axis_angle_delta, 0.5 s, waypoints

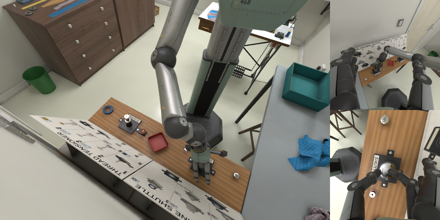R 583 -72 73, 3 39 -92, 100 -9 0, 15, tips 0 -18 145, 23 87 140, 0 14 146, -23 87 141. L 432 38 636, 52 -69 -50, -78 -63 5, 126, tips 0 76 145, 23 -74 147, 0 -74 147, -23 -74 147. Base. Camera 810 -239 756, -55 -6 -83, -17 98 4

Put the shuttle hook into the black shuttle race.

right position: 0.0 0.0 -0.9; rotation: -0.47 -0.20 0.86 0.4; gripper: 1.3; index: 0.0 0.0 0.0; ring: 0.0 0.0 0.0
left position: 0.0 -0.1 0.0; rotation: 0.45 -0.89 -0.06 0.1
base: 0.0 -0.1 0.0
